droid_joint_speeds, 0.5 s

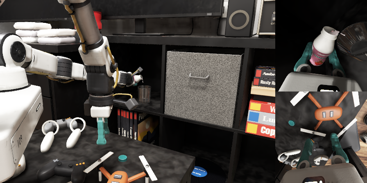R joints -9 30 31 124 -28 33 -104, 328 29 185, 0 0 -100, -26 -97 0, 48. L joints 66 109 91 44 -7 -36 27, 569 693 185, 52 81 -25, 22 -42 -88, 39. Torso joints 295. Camera 282 -530 462, 24 93 -27, 97 -25 1

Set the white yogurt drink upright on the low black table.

[0.00, 0.00, 0.00, 0.00, 0.00, 0.00, 0.00, 0.33, -0.13, -0.04, -0.15, -0.15, -0.05, -0.11, -0.20, 1.00, 0.000]
